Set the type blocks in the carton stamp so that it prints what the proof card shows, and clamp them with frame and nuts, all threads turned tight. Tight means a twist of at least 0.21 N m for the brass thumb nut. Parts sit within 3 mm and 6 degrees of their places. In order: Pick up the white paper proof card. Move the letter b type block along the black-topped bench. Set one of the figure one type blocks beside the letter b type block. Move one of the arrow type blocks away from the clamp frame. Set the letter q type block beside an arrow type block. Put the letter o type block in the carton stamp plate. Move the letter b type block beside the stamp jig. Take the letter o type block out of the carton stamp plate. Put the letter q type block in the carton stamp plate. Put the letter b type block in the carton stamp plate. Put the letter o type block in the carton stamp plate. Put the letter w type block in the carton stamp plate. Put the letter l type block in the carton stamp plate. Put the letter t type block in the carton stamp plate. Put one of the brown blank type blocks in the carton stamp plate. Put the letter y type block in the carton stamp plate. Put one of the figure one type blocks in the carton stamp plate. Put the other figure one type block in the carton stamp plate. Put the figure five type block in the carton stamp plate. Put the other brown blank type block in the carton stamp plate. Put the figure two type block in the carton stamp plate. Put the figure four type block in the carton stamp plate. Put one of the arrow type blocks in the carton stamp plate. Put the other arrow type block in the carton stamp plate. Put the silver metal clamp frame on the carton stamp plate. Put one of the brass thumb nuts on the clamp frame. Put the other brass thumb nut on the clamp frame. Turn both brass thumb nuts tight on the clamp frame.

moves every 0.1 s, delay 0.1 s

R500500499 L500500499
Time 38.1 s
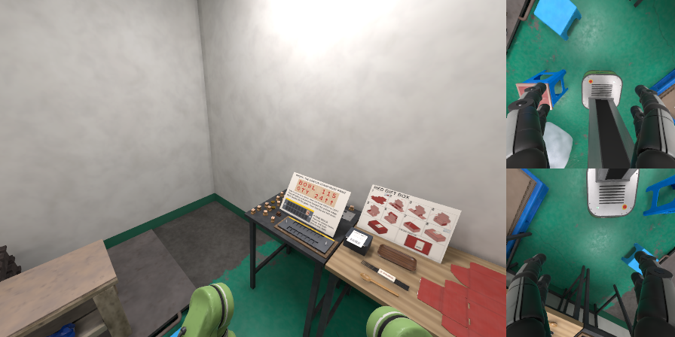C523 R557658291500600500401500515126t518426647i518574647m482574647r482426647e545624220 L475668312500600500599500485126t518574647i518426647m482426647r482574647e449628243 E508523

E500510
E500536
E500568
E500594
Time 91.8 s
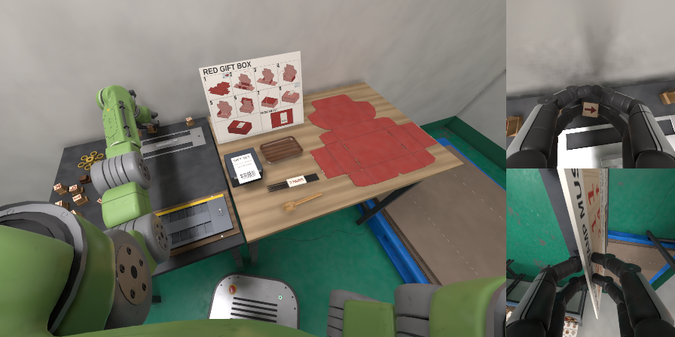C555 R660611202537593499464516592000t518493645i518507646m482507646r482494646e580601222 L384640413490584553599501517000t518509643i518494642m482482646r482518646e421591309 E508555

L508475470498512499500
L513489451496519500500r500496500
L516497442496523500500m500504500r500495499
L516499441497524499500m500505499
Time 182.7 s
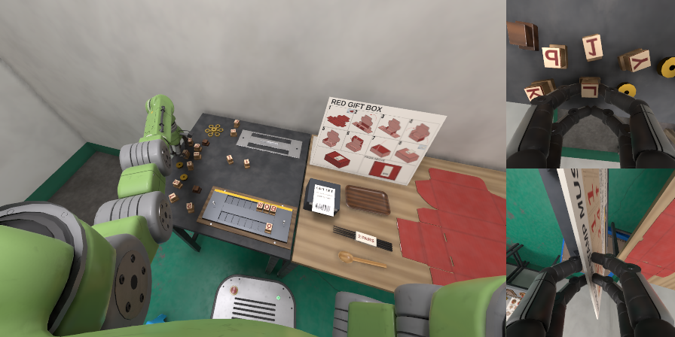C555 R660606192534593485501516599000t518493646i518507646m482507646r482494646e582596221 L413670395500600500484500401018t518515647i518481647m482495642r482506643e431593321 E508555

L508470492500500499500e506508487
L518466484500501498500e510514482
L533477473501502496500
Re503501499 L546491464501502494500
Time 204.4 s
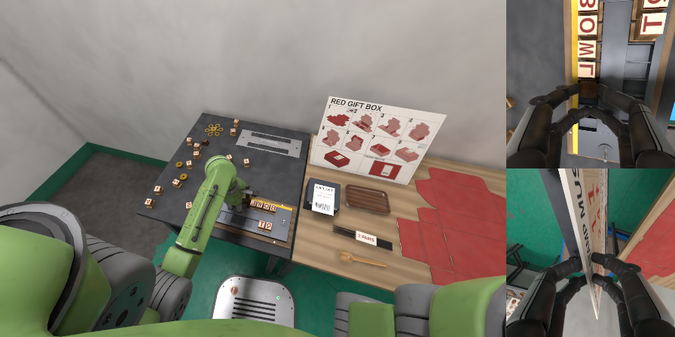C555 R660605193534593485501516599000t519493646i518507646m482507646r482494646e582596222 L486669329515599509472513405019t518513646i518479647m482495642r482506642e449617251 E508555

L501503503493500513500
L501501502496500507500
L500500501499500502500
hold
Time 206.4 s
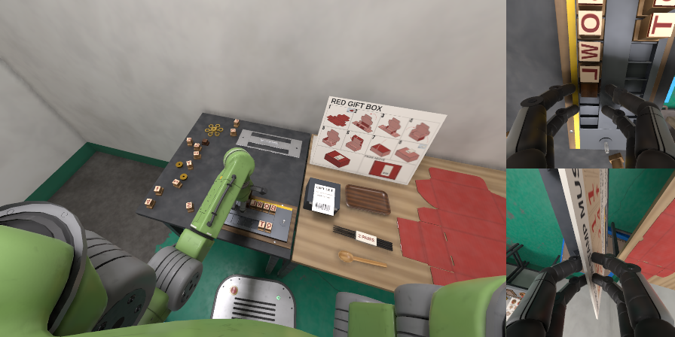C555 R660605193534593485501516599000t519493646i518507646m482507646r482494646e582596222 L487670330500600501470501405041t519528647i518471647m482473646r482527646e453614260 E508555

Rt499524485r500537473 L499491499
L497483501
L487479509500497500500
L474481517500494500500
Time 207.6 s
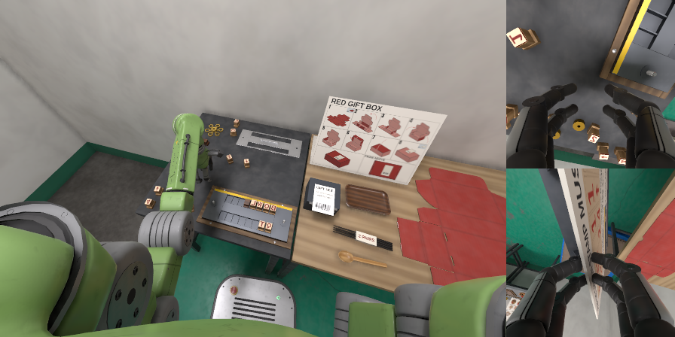C555 R660605193534593485501516599000t518493646i518507646m482507646r482494646e582596222 L446661359500600499503499400040t519528647i518472647m482472647r482528647e448608281 E508555

L449503535501488501500
L452504533501489501500
L463507525501492501500
L475509516502494501500
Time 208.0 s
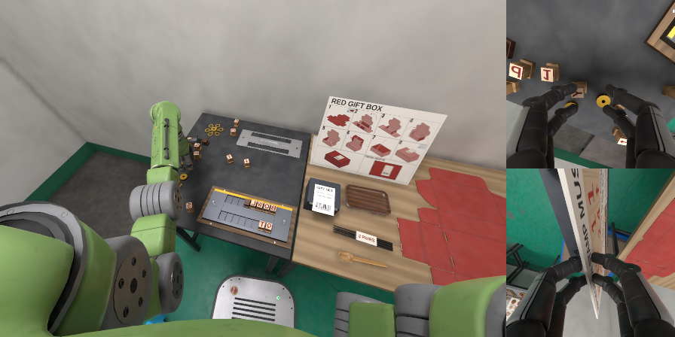C555 R660605192534593485501516599000t518493646i518507646m482507646r482494646e583596221 L424663374501600498521498402040t519528647i518472647m482472647r482528647e439603300 E508555

L487507507
hold
hold
hold
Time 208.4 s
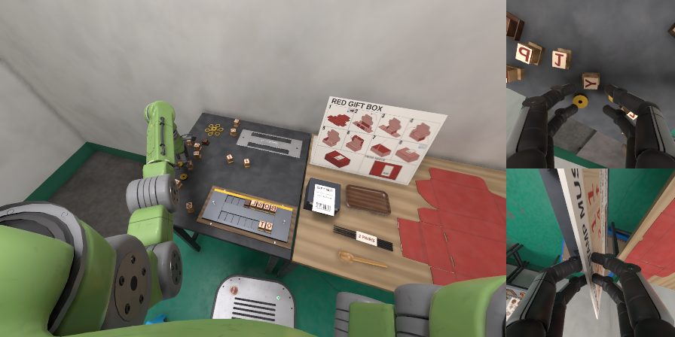C555 R660605192534593485501516599000t518493646i518507646m482507646r482494646e583596221 L421665377500600500524500403040t519528647i518472647m482472647r482528647e437603301 E508555

hold
hold
hold
hold
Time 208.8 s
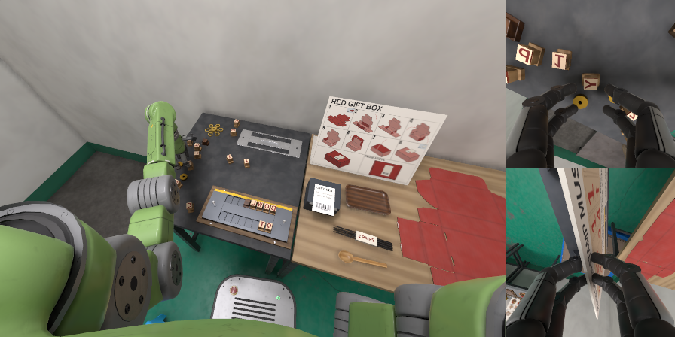C555 R660605192534593485501516599000t518493646i518507646m482507646r482494646e583596221 L421665377500600500524500403040t519528647i518472647m482472647r482528647e437603301 E508555

L499507500t500497500i500503500m500503500r500497500
L499515500t500497499i500504499m500504499r500496499
L499515500t500492498i500511497m500511497r500489497
L499511500t500499500i500502500m500502500r500498500
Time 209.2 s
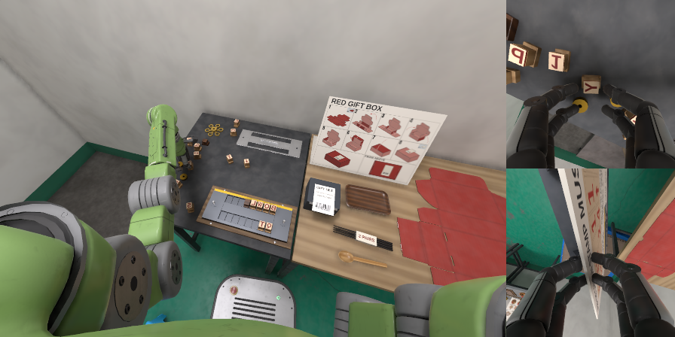C555 R660605192534593485501516599000t518493646i518507646m482507646r482494646e583596221 L421669377500600500524500403035t519525646i518475646m482475646r482525646e437605302 E508555

L499506499500499500500t500495499i500507498m500507498r500493498
Lt500502501i500497501m500496501r500504501
Li500498501m500497501r500503501
hold
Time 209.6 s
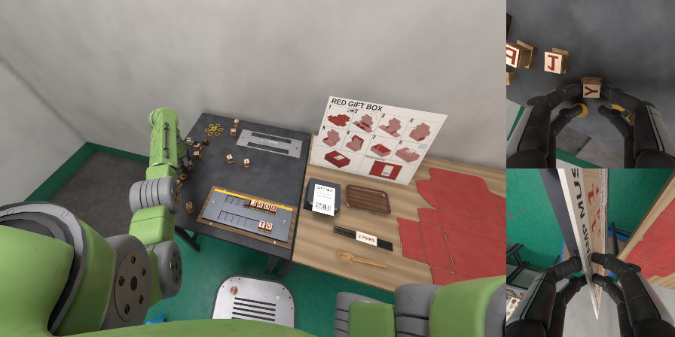C555 R660605192534593485501516599000t518493646i518507646m482507646r482494646e583596221 L421671377500600500525500403029t519523646i518478646m482478646r482522646e437606302 E508555

Lt500498501i500501501m500501501r500499501
Lt500492500i500507500m500508500r500492500
Lt500499500i500502500m500502500r500498500
Lt500494498i500509497m500509497r500491497
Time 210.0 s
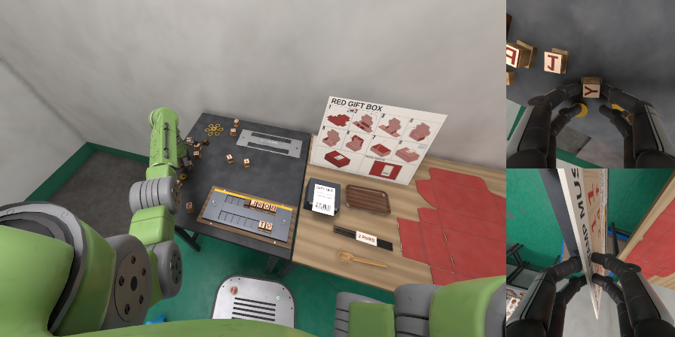C555 R660605192534593485501516599000t518493646i518507646m482507646r482494646e583596221 L421671377500600500525500403022t519519647i518480647m482481647r482519646e437606302 E508555

Lt500499500i500501500m500503500r500497500
Lt500501500i500499500m500504500r500496500
hold
Lt500498499i500503499
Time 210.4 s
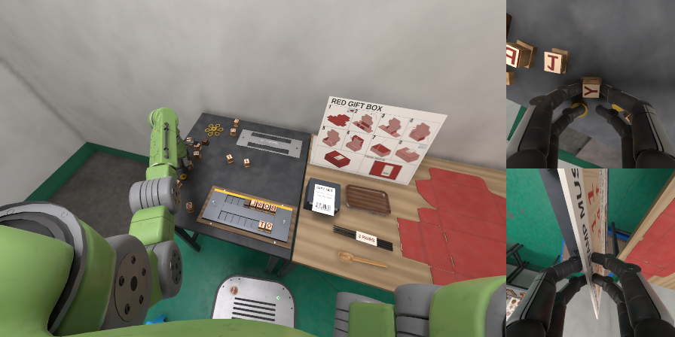C555 R660605192534593485501516599000t518493646i518507646m482507646r482494646e583596221 L421671377500600500525500403024t519521646i518480646m482485646r482515646e437606302 E508555

Lt500491498i500511497m500508497r500492497
Lt500486496i500518494m500515494r500485494
L499498500t500486495i500519493m500516493r500484493
L499490500t500486495i500520492m500512495r500488495
L500480498t500486495i500521492
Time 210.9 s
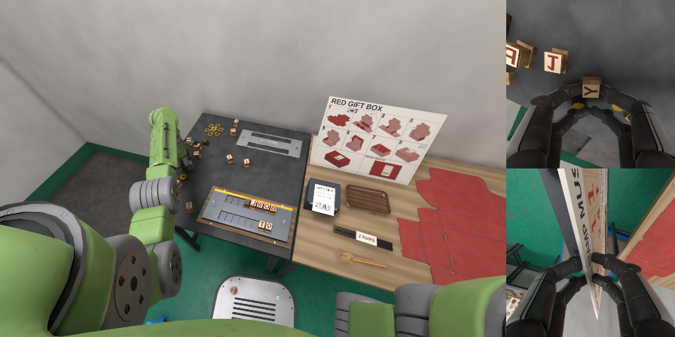C555 R660605192534593485501516599000t518493646i518507646m482507646r482494646e583596221 L421671377500600500525500403019t519517646i518483646m482494643r482506643e437605302 E508555

L508470494500502499500i500520492
L519465488500504497500
L535476479501506496500
L550491472501508495500
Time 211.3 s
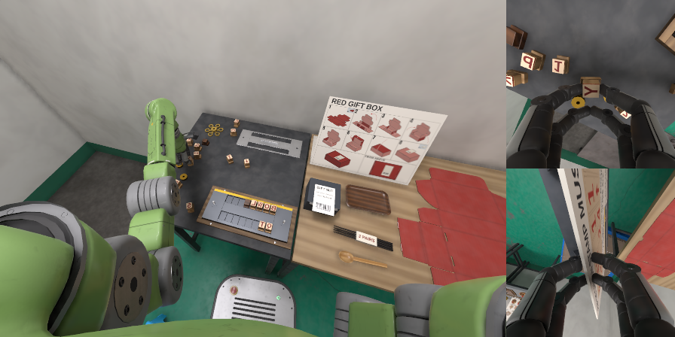C555 R660605192534593485501516599000t518493646i518507646m482507646r482494646e583596221 L425659374501600501522500402018t519517646i518483646m482494643r482506643e439601298 E508555

L556499468501509494500
L557500467501509493500
L556500467501509493500
L555500466501509493500
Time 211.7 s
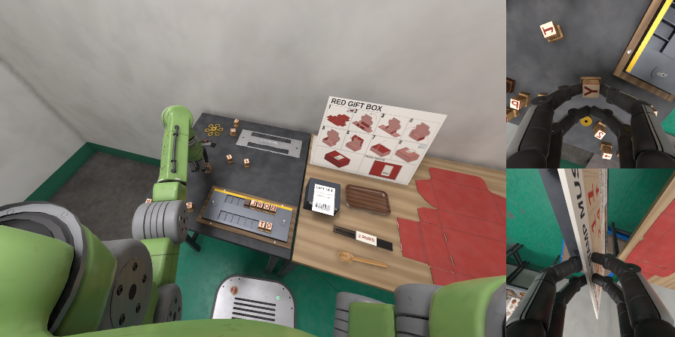C555 R660605193534593485501516599000t518493646i518507646m482507646r482494646e582596222 L452657360510599503508503400018t519517646i518483646m482494643r482506643e448604279 E508555

L549501459502510493500
L543501451503511492500
L537500446503511492500
L533500443503511492500
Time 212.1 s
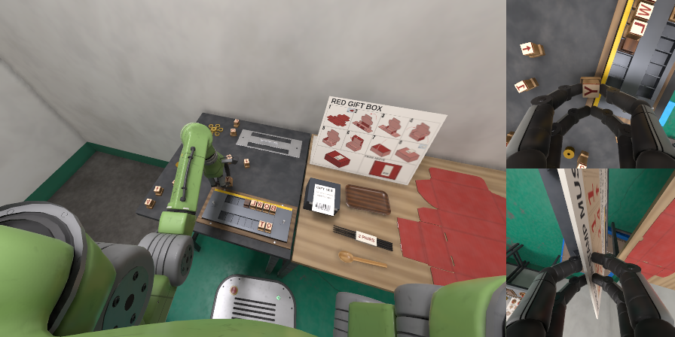C555 R660605193534593485501516599000t518493646i518507646m482507646r482494646e582596222 L472657341520598506493508401018t519517646i518483646m482494643r482506643e450610259 E508555

L532501442503511492500
L531502444503511493500
L526504452502510494500
L520509463502508495500
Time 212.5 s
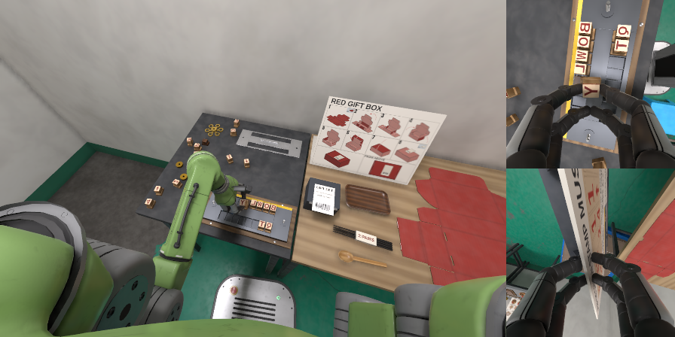C555 R660605193534593485501516599000t518493646i518507646m482507646r482494646e582596222 L485657320529595508480514403018t519517646i518483646m482494643r482506643e446611242 E508555

L513518479501504496500
L506525492
L502518499499501499500
hold
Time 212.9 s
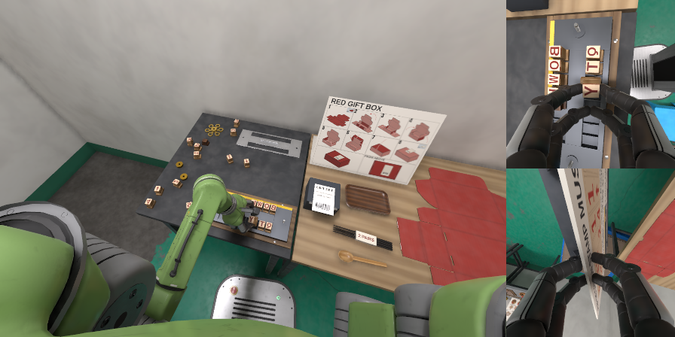C555 R660605193534593485501516599000t518493646i518507646m482507646r482494646e582596222 L492665309534594508475517405018t519517646i518483646m482494643r482506643e442616233 E508555

L499501500
hold
hold
hold
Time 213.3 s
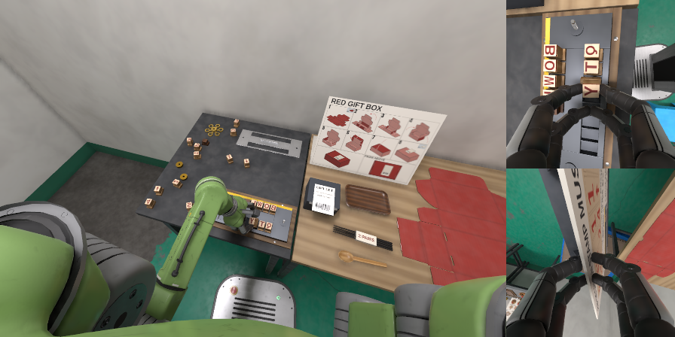C555 R660605193534593485501516599000t518493646i518507646m482507646r482494646e582596222 L492665309534594508474517405018t519517646i518483646m482494643r482506643e442616233 E508555

hold
L500503500500501500500
L500506500e500505501
L499506500500501500500
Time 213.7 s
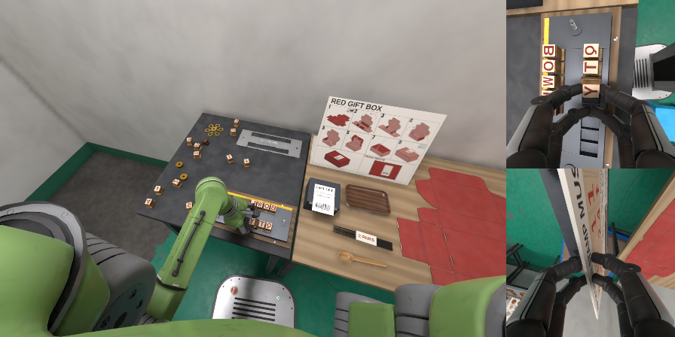C555 R660605193534593485501516599000t518493646i518507646m482507646r482494646e582596222 L492666309534594507473517405018t519517646i518483646m482494643r482506643e442616233 E508555

L498504499
L498502498501500505500
L500500498502499511500
L503500499498500516500
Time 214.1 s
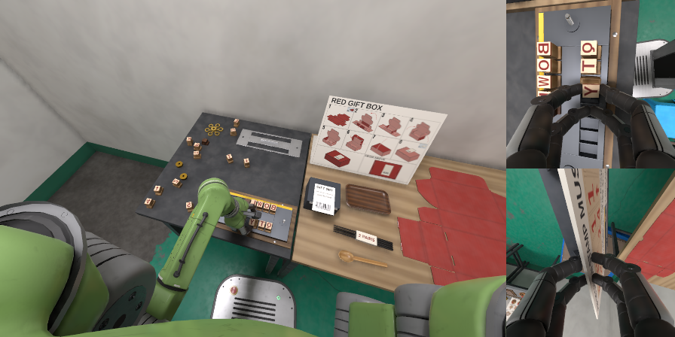C555 R660605193534593485501516599000t518493646i518507646m482507646r482494646e582596222 L492667309526596509472517405018t519517646i518483646m482494643r482506643e441616235 E508555

L504501502494500518500
L504503503493500517500
L503503503494500514500
L502501502497500508500
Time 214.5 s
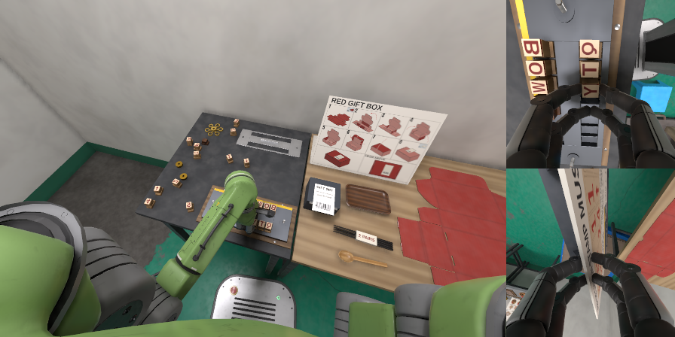C555 R660605193534593485501516599000t518493646i518507646m482507646r482494646e582596222 L494668309502600500470501405018t519516646i518482646m482494643r482506643e446613247 E508555

L501501500
Le503520504
Le503520503
Le503520503
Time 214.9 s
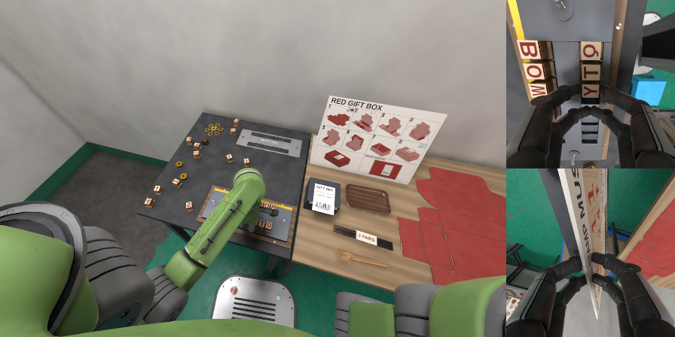C555 R660605193534593485501516599000t518493646i518507646m482507646r482494646e582596222 L494668309500600500470500405018t519517646i518482646m482494643r482506643e448613249 E508555

hold
Lt500490496i500515495m500507497r500493497
Lt500496499i500505499m500502499r500498499
Lt500501500i500499500m500499500r500501500
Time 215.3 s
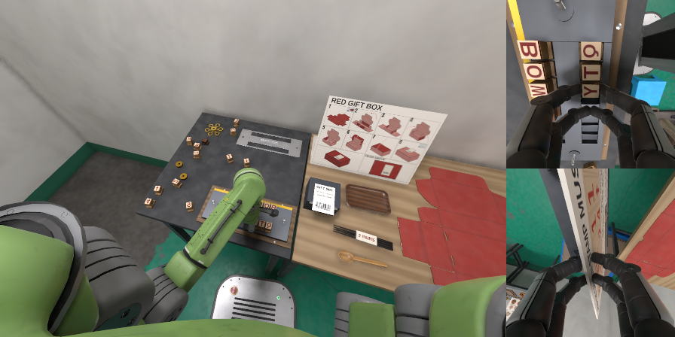C555 R660605193534593485501516599000t518493646i518507646m482507646r482494646e582596222 L494668309499600500470500405018t519517646i518482646m482494643r482506643e447613249 E508555

Lt500501500i500499500m500499500r500501500
Lt500502500i500498500m500498500r500502500
Lt500502500i500498500m500498500r500502500
Lt500506500i500495500m500492501r500508501
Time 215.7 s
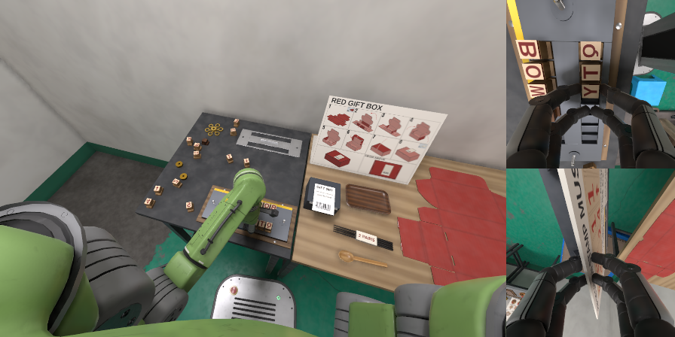C555 R660605193534593485501516599000t518493646i518507646m482507646r482494646e582596222 L494668309500600500470500405024t519519647i518479647m482492643r482508643e447613249 E508555

Lt500510500i500491500m500484502r500516502
Lt500507500i500493500m500484503r500516503
Lt500504500i500496500m500487502r500513502
hold
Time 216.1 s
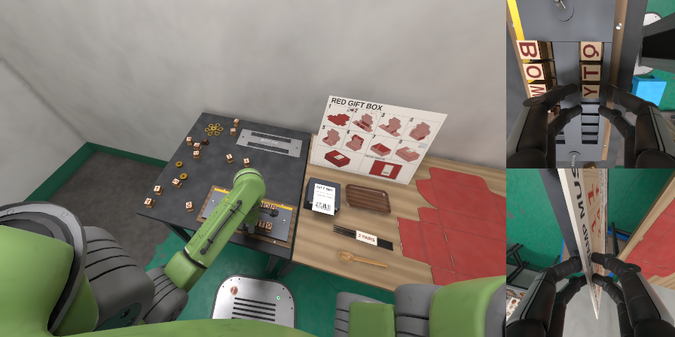C555 R660605193534593485501516599000t518493646i518507646m482507646r482494646e582596222 L494668309500600500470500405040t519528647i518472647m482476646r482524646e447613249 E508555

Lm500496501r500504501
L499498500
L499491500
L497484502500501500500e503500503
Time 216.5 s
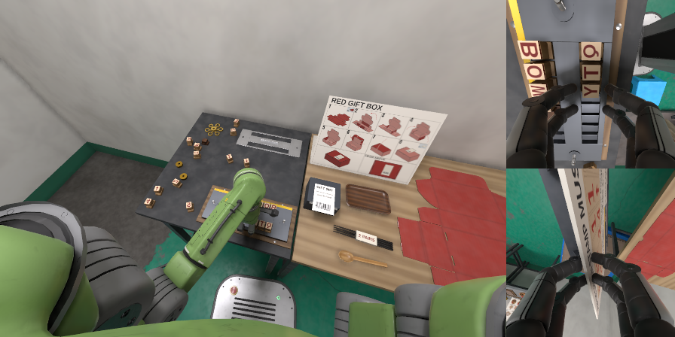C555 R660605193534593485501516599000t518493646i518507646m482507646r482494646e582596222 L494667309500600500470500405040t519528647i518472647m482473647r482527647e447613249 E508555

L488482514500506500500
L477484528499512500500
L467491540499517500500
L460498547500520500500
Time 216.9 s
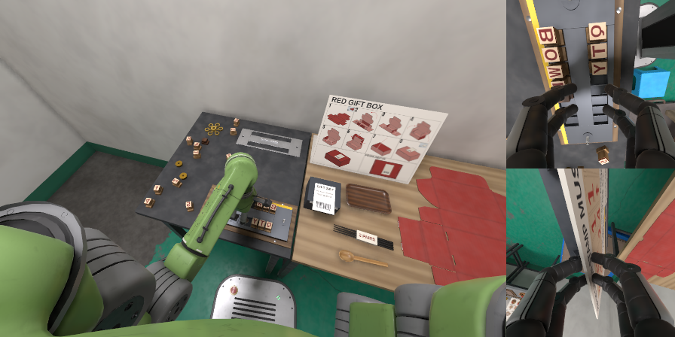C555 R660604193534593485501516599000t518493646i518507646m482507646r482494646e582595222 L486659321500600499454499411040t519528647i518472647m482472647r482528647e451612254 E508555

L457500550501522500500
L457500551501522500500
L457501551501522500500
L458500551501522500500
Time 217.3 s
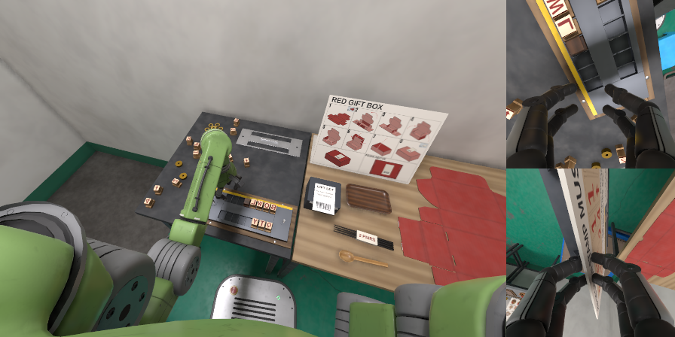C555 R660604193534593485501516599000t518493646i518507646m482507646r482494646e582595222 L470659340501600499431499428040t519528647i518472647m482472647r482528647e452614265 E508555

Rt501525485i499464476m499465478r499537472 L458500550502522501500
L457500550502523501500
L457500551502523500500
L458500551502522500500
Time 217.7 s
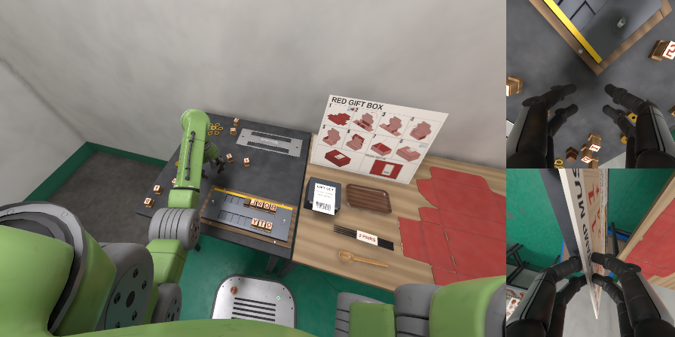C555 R660604193534593485501516599000t519493646i518507646m482507646r482494646e583595222 L452660362500600499411500455040t519528647i518472647m482472647r482528647e450614285 E508555

L458502549502521501500
L461504546502520501500
L470507535502516500500
L479509523502511500500
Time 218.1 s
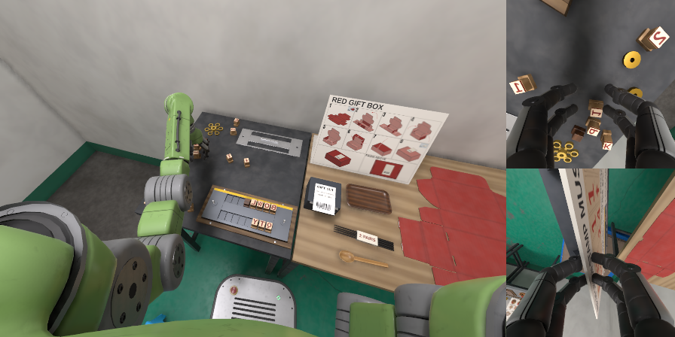C555 R660604192534593485501516599000t519493646i518507646m482507646r482494646e583595221 L434662384501600498401501487040t519528647i518472647m482472647r482528647e442607309 E508555

L490507511502505501500
hold
hold
L500500499501500500500
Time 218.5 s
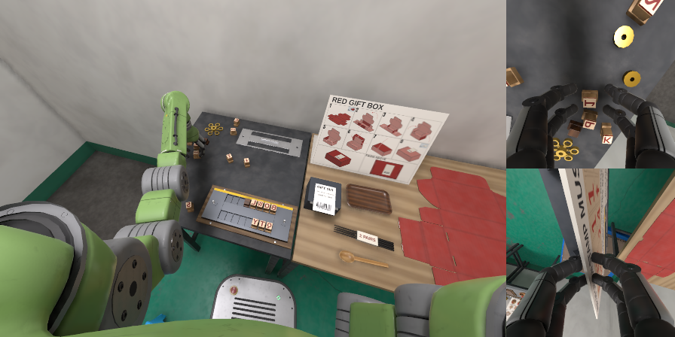C555 R660604192534593485501516599000t519493646i518507646m482507646r482494646e583595221 L432663387500600499400500491040t519528647i518472647m482472647r482528647e441606311 E508555

L499501500
hold
hold
hold
